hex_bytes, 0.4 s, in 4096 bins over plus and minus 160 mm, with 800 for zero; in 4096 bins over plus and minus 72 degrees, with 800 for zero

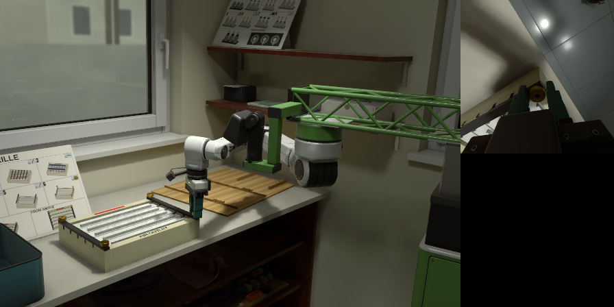R -98 586 1488, -1 100 -1, 40 -1 -92, 31. Base. Camera 678, 1 25 97, 100 -3 0

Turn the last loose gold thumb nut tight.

8027FD7FD8097F36B4C5C800800800
